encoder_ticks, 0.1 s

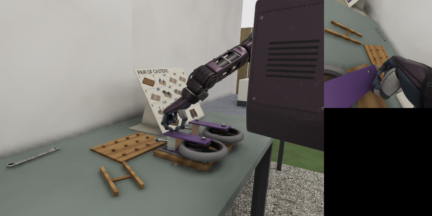R joints 103 43 -123 125 50 -39 57, 437 -54 77, -1 -1 -100, 71 70 -1, 3, tips 15 27 90, 15 48 93, 5 38 53, -8 35 48, -18 34 44. Torso joints 641. Base. Camera -88 435 307, 75 -63 -21, -64 -77 1
3215,2539,651,3468,2620,1600,2700,3,15,27,90,15,48,93,5,38,53,-8,35,48,-18,34,44,641,0,0,2048

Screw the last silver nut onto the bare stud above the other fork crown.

3142,2511,736,3527,2509,1329,3025,0,15,32,88,17,39,88,5,38,53,-9,36,47,-18,35,43,640,0,0,2048
